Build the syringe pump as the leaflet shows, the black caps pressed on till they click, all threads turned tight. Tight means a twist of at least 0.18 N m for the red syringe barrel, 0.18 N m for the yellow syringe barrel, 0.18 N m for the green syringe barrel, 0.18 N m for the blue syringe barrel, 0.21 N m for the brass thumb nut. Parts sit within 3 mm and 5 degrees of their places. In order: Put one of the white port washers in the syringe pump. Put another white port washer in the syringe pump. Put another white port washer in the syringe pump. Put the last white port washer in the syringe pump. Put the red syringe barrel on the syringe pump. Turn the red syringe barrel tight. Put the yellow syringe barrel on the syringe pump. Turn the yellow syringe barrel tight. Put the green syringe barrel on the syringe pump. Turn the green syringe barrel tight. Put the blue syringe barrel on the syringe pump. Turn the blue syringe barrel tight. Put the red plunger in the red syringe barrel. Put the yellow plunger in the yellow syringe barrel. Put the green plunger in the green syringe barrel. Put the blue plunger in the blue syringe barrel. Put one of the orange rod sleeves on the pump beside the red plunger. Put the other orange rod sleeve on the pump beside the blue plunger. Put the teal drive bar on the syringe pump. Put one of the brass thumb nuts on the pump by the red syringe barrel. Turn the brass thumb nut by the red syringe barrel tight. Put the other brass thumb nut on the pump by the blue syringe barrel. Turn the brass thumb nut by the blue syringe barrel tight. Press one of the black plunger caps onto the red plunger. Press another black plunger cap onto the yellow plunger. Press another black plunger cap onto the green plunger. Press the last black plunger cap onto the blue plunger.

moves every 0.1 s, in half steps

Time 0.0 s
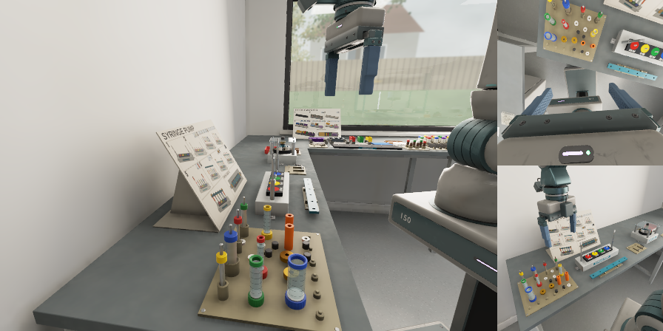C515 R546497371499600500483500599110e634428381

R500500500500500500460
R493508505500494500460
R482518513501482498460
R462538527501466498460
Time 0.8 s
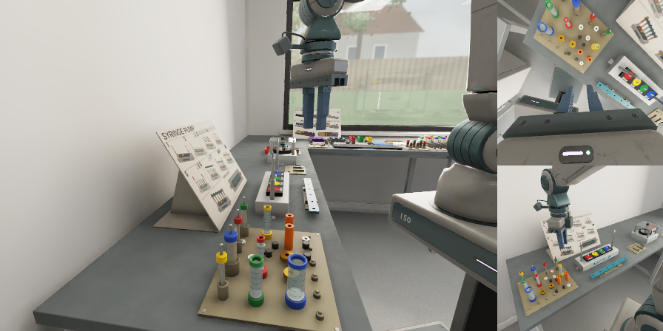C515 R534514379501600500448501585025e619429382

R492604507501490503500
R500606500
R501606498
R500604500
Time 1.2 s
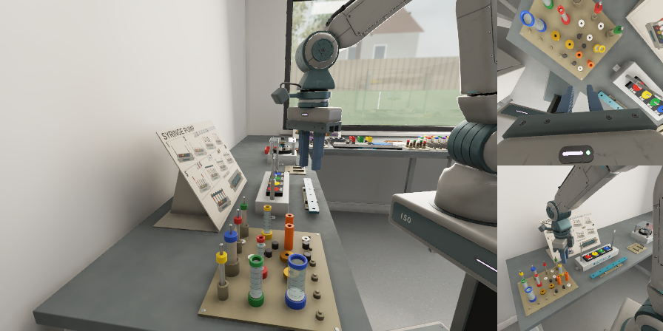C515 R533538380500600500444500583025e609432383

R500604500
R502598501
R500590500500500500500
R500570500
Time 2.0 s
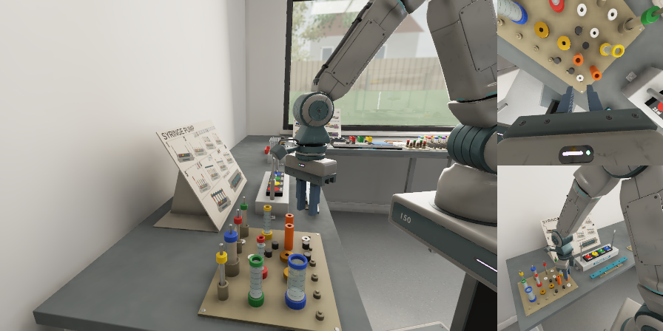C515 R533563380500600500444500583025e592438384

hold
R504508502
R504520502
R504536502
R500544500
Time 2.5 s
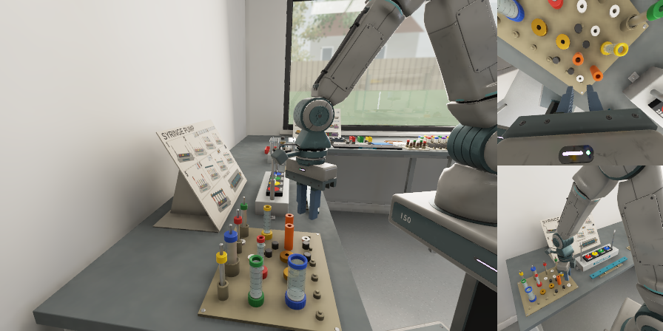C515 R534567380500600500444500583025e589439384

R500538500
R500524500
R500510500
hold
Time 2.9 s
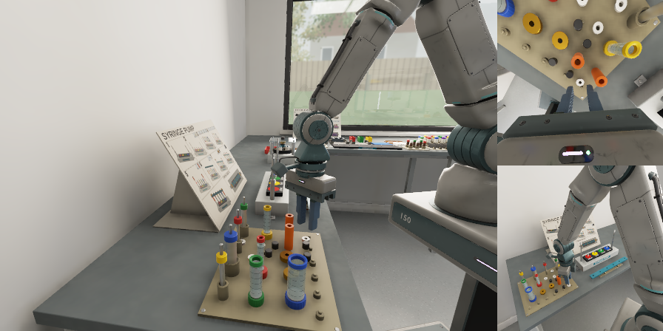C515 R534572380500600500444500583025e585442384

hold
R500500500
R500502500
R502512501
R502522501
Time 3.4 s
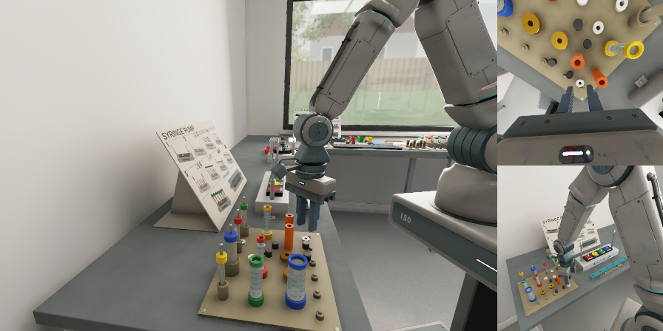C515 R534574381500600500444500583025e584442384

R502532501
R500536500
R500532500
R500522500
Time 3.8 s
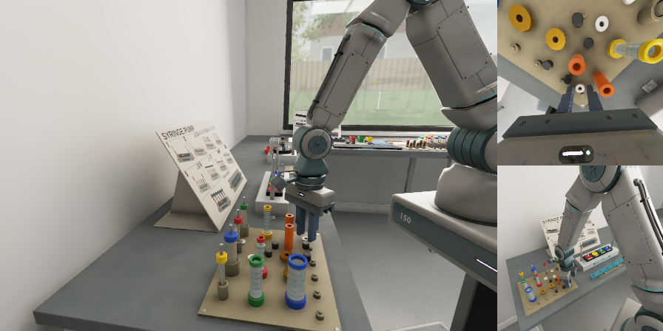C515 R534580381500600500444500583025e579446383

R502512501
hold
R500500500
R500498500500500500475
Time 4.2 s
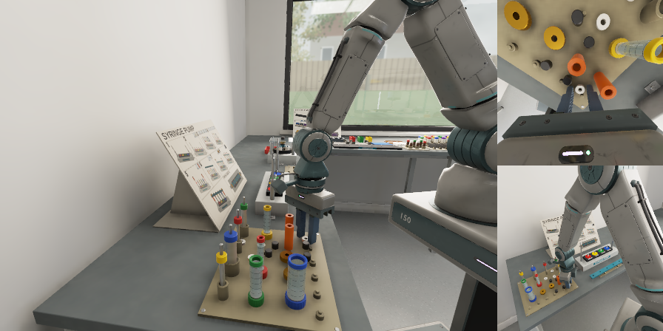C515 R534581381500600500444500583025e578446383

hold
hold
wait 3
R500486500
R500468500
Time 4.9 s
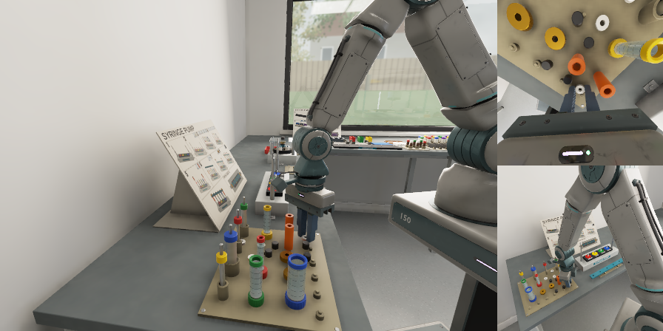C515 R534581381500600500444500583017e579446383

R500436500
R498410504500502500500
R497396519500508500500
R493396537500512500500
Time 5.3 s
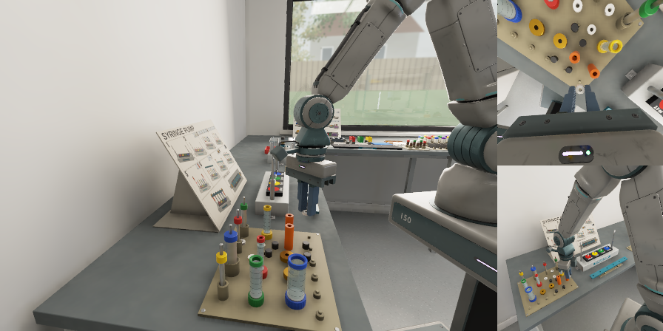C515 R534564382500600500446500584017e591438384

R489402558498518499500
R486408572499524497500
R487414579501526498500
R485418583502528501500
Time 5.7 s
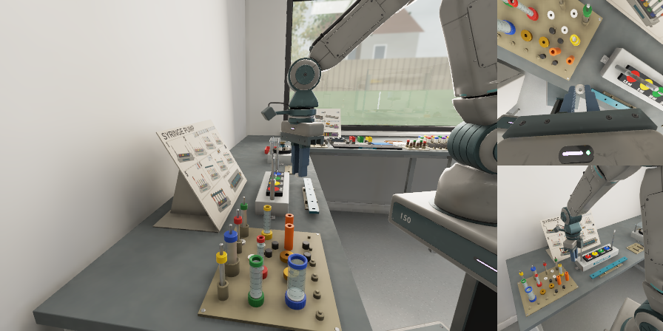C515 R531543398500600500461500592017e602434387

R485420583500528500500
R485424587500528500500
R482438597500530500500
R481456603500534500500
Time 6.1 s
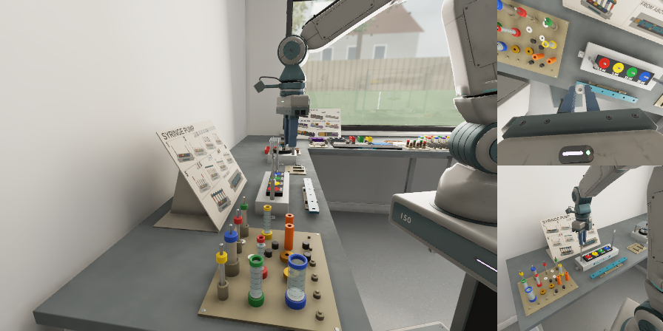C515 R528528416500600500481500598017e605433390

R479484609501536498500
R478510611501538498500
R480538605502536501500
R483560595502532501500
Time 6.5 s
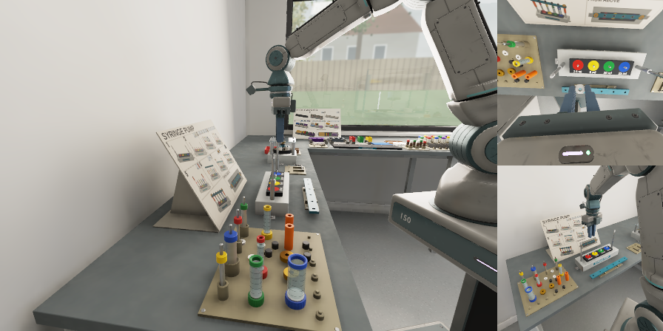C515 R524532438500600500507500600017e595438397

R488582573502524501500
R490594552500516500500
R496596528500508500500
R500586509
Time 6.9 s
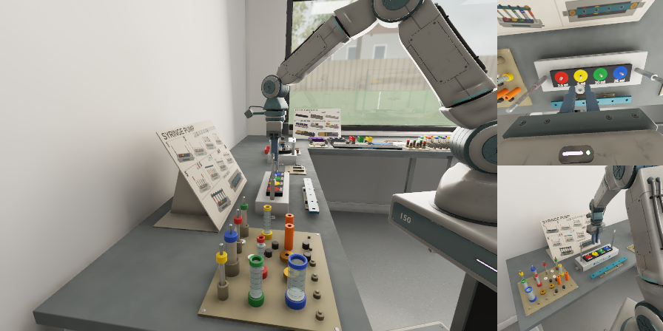C515 R522550448501600499517501598017e585445405

R501564498
R501540498
R500518500
hold
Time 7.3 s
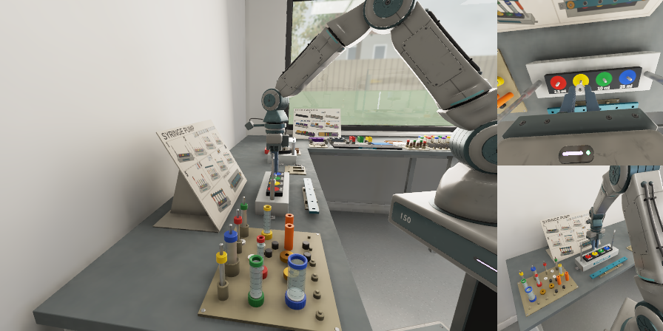C515 R522558448501600500517500599017e581448407

hold
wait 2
R502512501
R502522501502500501500
R502530501
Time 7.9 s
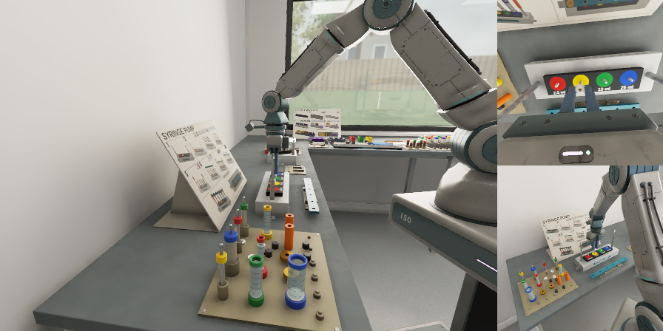C515 R522560448500600500517500599017e580449407

R502526501
R502524501
R502520501
R500518500
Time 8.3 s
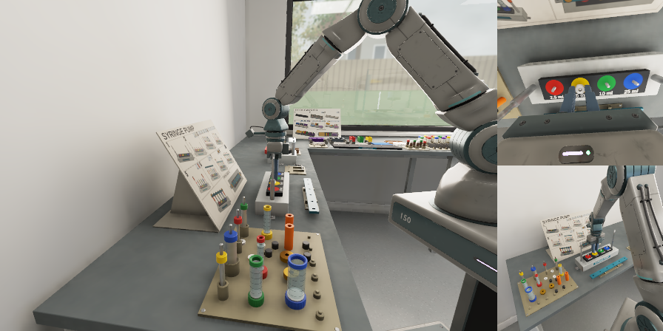C515 R522565448500600500517500599017e578451408

R500516500
R500516500
R500514500
R500510500
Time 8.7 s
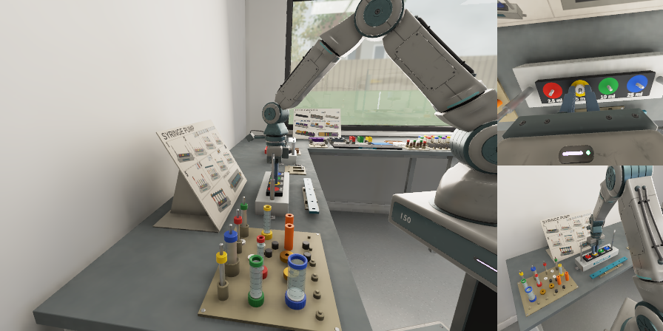C515 R522568448500600500517500599017e577452409

hold
hold
R500506500500500500519
hold
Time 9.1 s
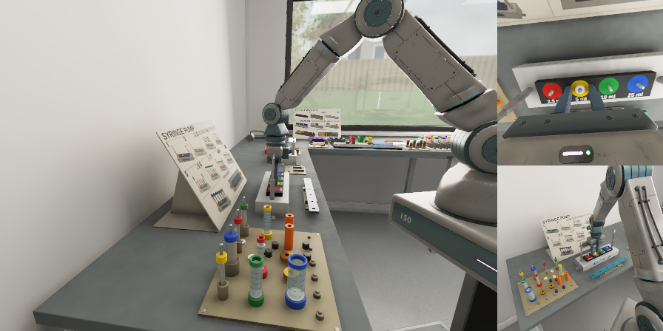C515 R522568448500600500517500599032e577452409

hold
hold
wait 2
R500486500
R500470500
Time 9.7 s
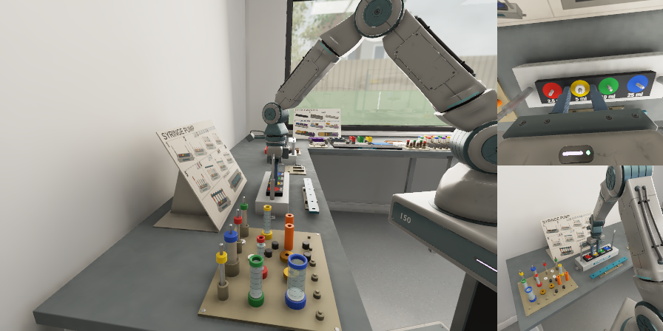C515 R522567448500600500517500599036e577452409

R500442500
R500420500
R498402499
R498394495
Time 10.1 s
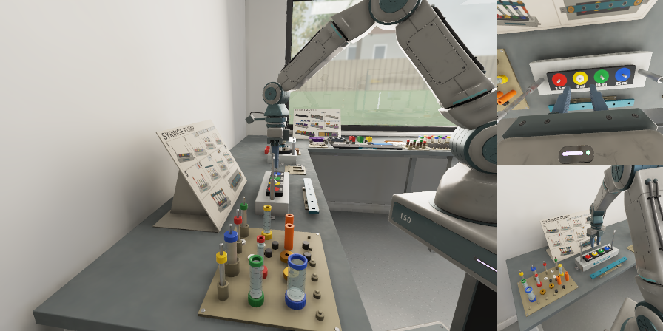C515 R522550448500600500517500599036e583446406

R495396479500502500500
R491402459500504500489
R486422433498506499500
R480442414498506499500
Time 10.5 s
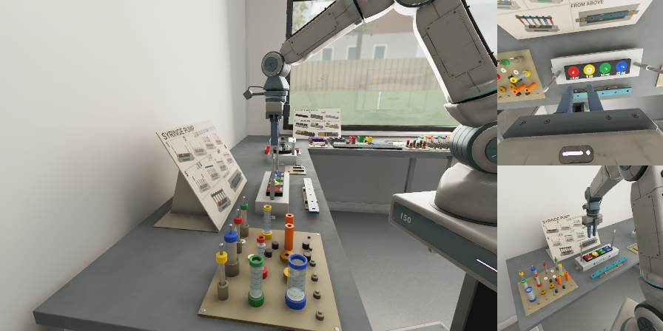C515 R520532438500600500520500598025e591440399

R478468402500508500500
R477486396500508500500
R477496392500508500500
R476502394500510500500
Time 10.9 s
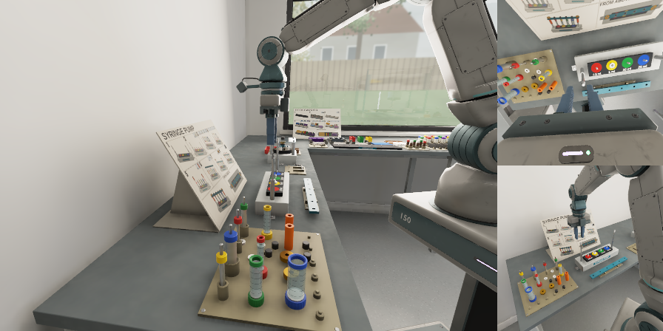C515 R515529416500600500526500597025e593438391

R477512395500510500500
R478524397500508500500
R478542402500506500500
R479556409500508500500
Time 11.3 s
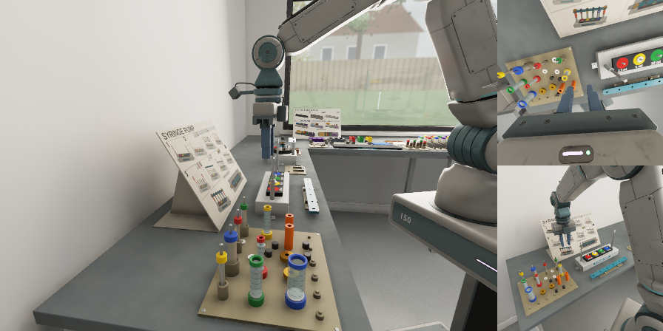C515 R511535396500600500531500595025e591438385

R480566414500508500500
R482570420500506500500
R484578428500506500500
R487586436
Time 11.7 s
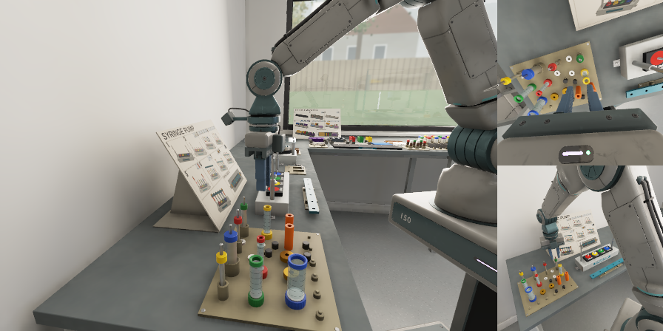C515 R507550380500600501536499593025e583443379

R491592454500504500500
R495594472
R497588489
R499578497497500501500
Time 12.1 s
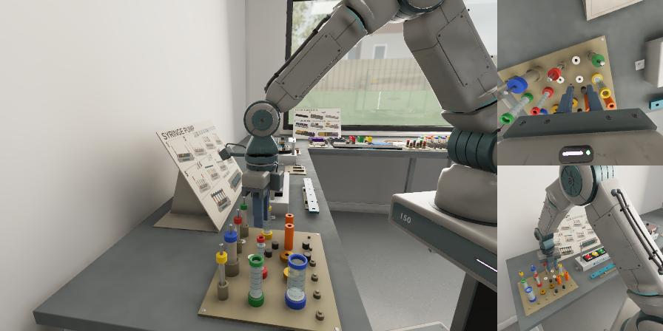C515 R506569374500600501537499593025e573451375

R500556500
R502534501
R500514500
hold
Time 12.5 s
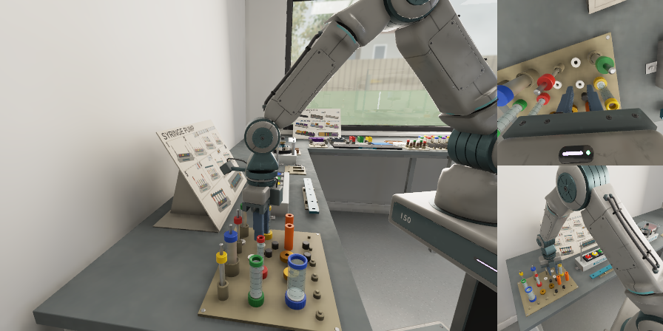C515 R506575374500600500537500593025e569454375

hold
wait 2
R500514500
R500528500
R500534500
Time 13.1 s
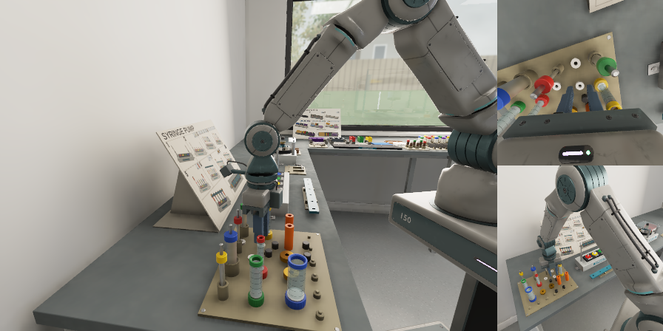C515 R506578374500600500537500593025e568456375

R499528502
R500516500
R500506500
hold
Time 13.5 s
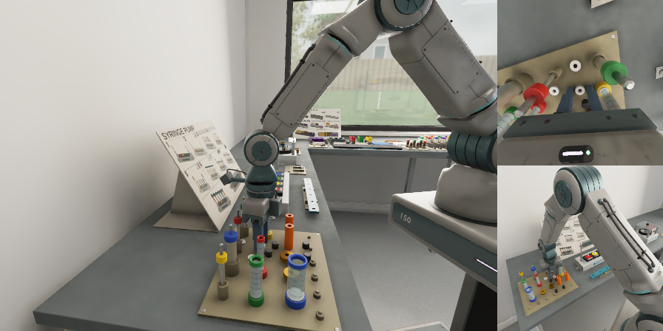C515 R506582374500600500537500593025e566458375

R500500500502500501475
hold
R500500500500500500500
hold
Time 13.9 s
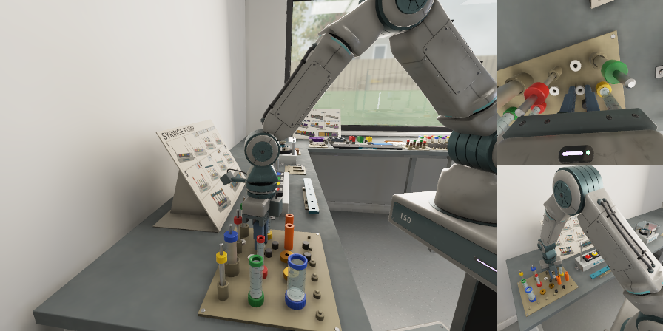C515 R506582374500600500537500593017e566458374

hold
hold
R500486500
R500466500
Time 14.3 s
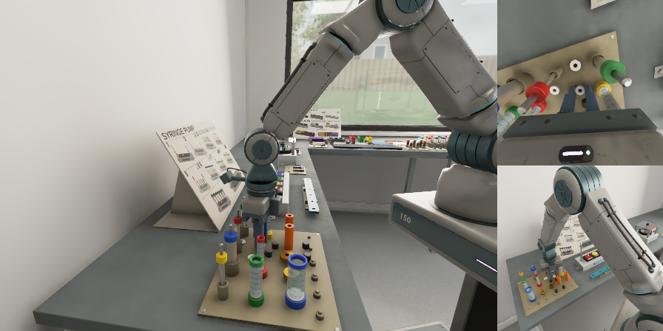C515 R506580374500600500537500593017e566457375

R500436500
R500410500
R500392504500502500500
R503386511500506500500
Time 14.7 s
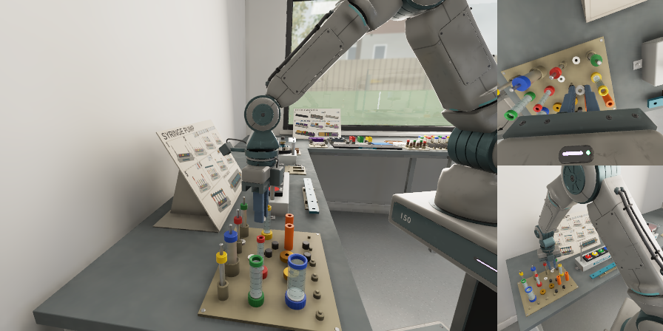C515 R506561375499600500538500592017e575449375

R507390529500514500500
R513398548501522498500
R517408566501530498500
R517416578500538500500
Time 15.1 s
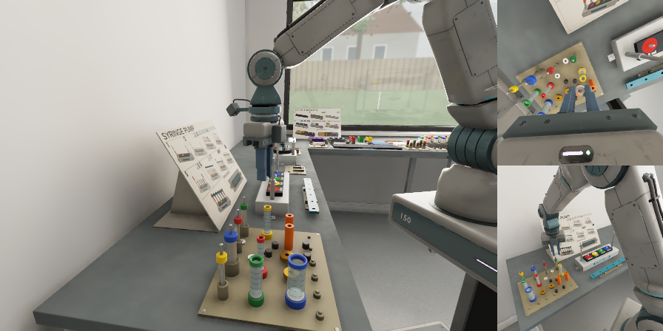C515 R509541385500600500553500585017e586442378

R519428587500542500500
R521440596500546500500
R525462605500550500500
R526480612500552500500
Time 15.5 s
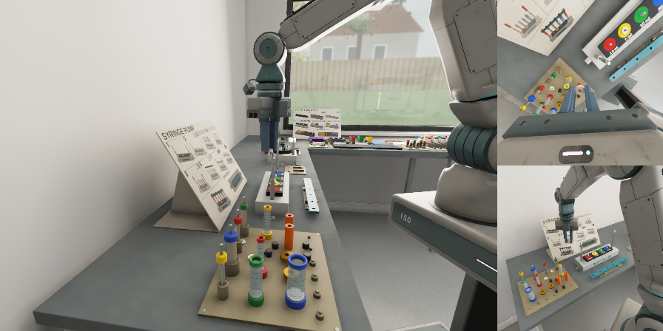C515 R513530403499600500575500566017e592438383

R527496615501554498500
R523502613501554498500
R523508604500550500500
R520516588500542500500
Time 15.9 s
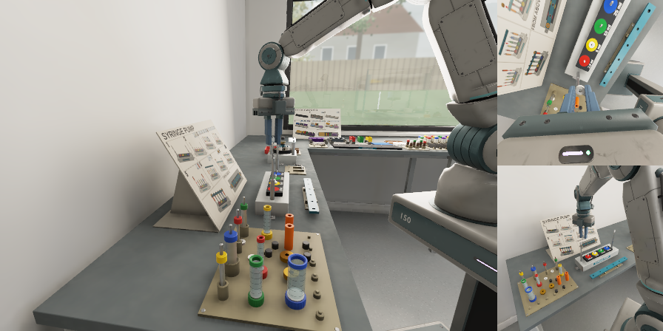C515 R518531428500600500595500530017e591439389

R515536560500530500500
R507560533500516500500
R504584514502506501500
R500598504
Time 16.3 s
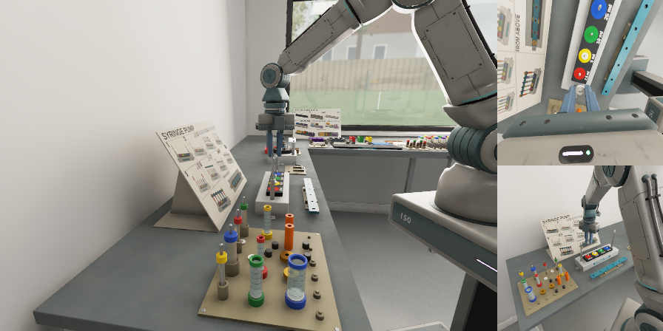C515 R520541435500600500598500519017e586442392

R500596500
R500584500
R501558498
R501534498
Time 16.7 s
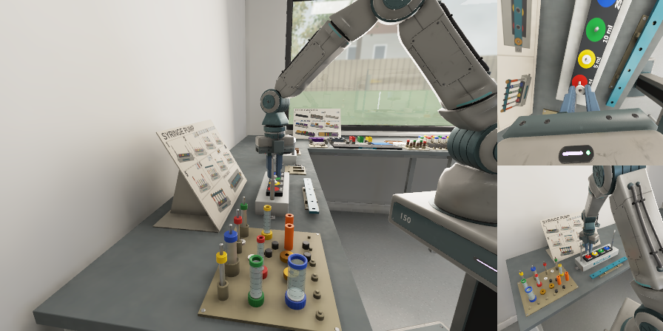C515 R520559435500600500598500519017e578447394

R500514500
hold
R500500500
hold
R500500500
R498508499
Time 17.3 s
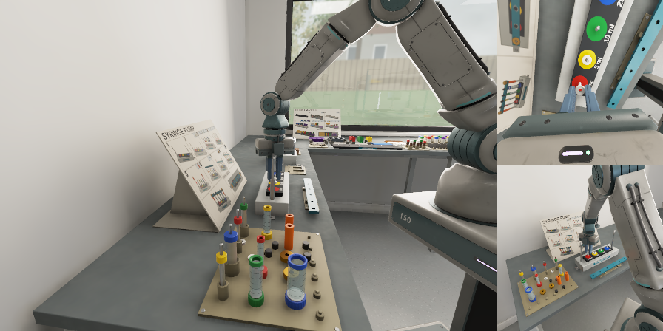C515 R520561435500600500598500519017e577448394

R498518499
R498522499
R500520500
R500518500
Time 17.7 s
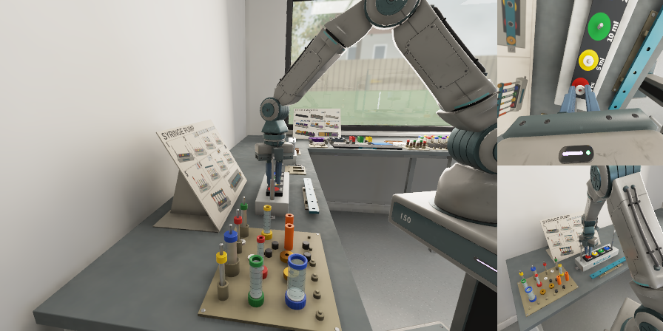C515 R519564434500600500598500519017e575449395

R500518500
R500518500
R500516500
hold
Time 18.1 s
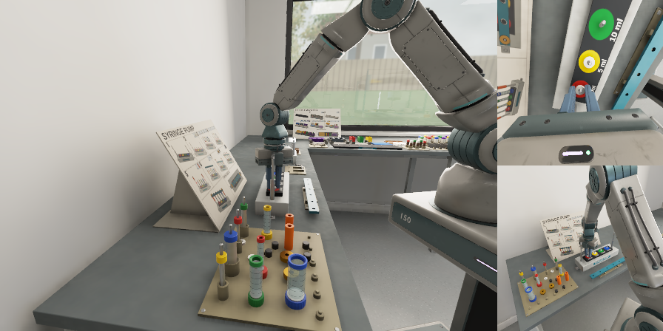C515 R520568434500600500598500519017e574451396

hold
hold
R500502500500500500519
hold
hold
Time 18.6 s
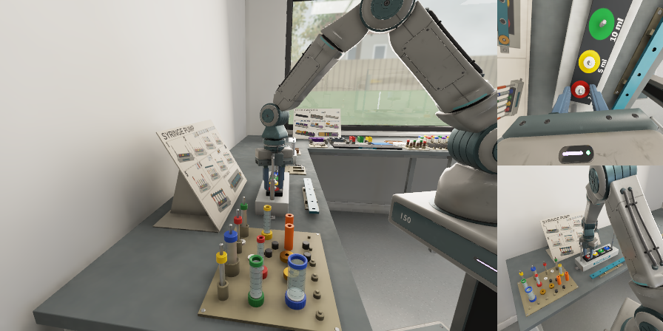C515 R519568434500600500598500519036e573451396

hold
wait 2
R500486500
R500470500
R500442500
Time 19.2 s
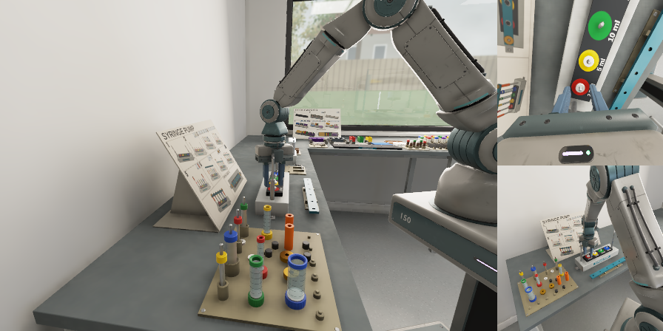C515 R520565434500600500598500519036e575450395

R500420500
R500400500
R500394500
R500396500
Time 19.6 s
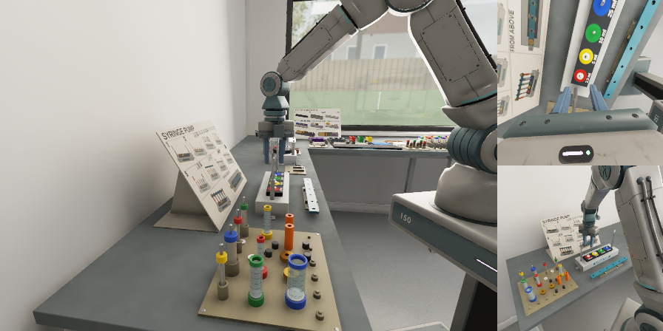C515 R519544434499600500598501520036e583443392

R497404496498498499500
R495426479499490497500
R489452458500480500500
R483476431500466500500
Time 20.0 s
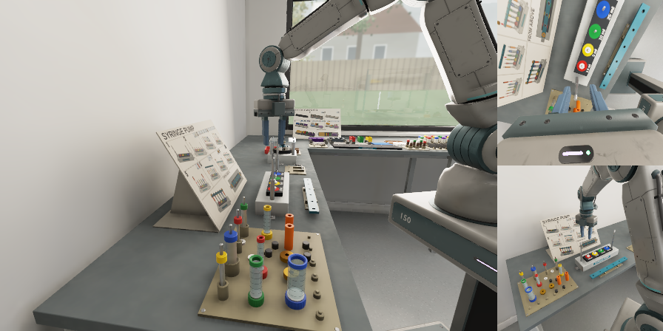C515 R518531429500600500596500529036e590439390

R477492412500454500500
R473500399500448500500
R473504394500446500500
R475514395500446500500
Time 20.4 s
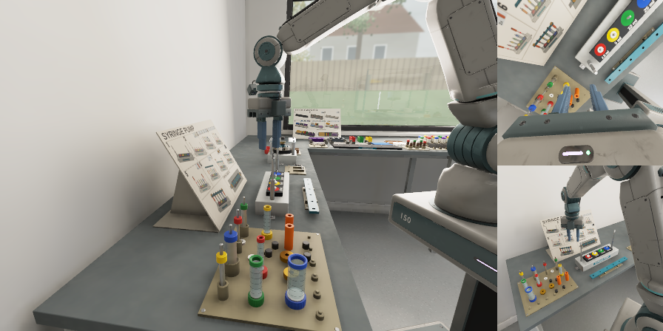C515 R513531408500600500579500561036e591438385

R473530399500448500500
R474548404498450499500
R476560410498454499500
R479568418500458500500
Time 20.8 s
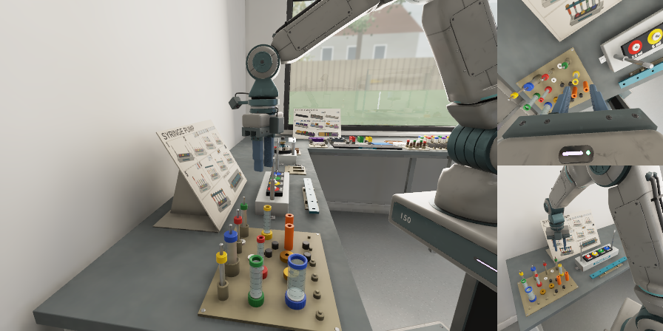C515 R508539391500600500557500582036e587441380

R479572421500458500500
R481574422500458500500
R479574421499460502500
R479578425499462502500
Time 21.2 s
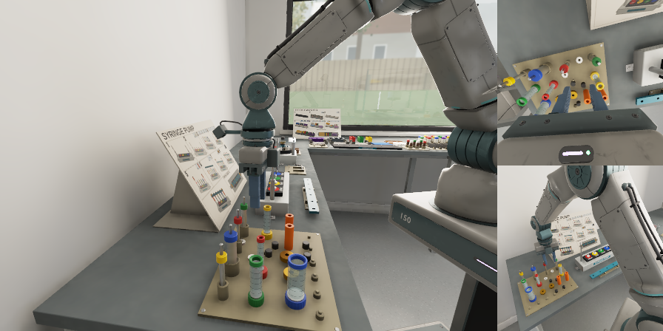C515 R504556372500600500527500596036e578447375

R482580433500466500500
R488580450500474500500
R492574468499484502500
R497556485
